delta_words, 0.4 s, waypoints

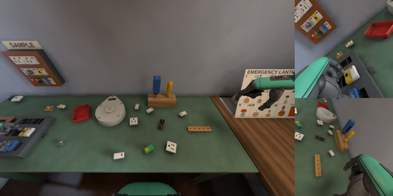R 422 299 279, 1 100 -2, -77 2 64, 43, tips 15 7 125, 15 87 125, 6 44 74, -10 40 66, -22 39 59. L -649 460 215, 0 99 15, 1 15 -99, 37, tips 16 -11 124, 15 -81 125, 7 -44 74, -10 -40 66, -22 -40 59. Base. Head 0 38. Camera 537, 0 70 72, 100 0 0

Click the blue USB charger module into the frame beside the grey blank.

R left 2 away 1 tipaway 0 open 1t500500500i500500500m500500500l500501500 L down 14 tipaway 0 close 1t499498500i500500500m500500500r500500500l500500499 B500500500
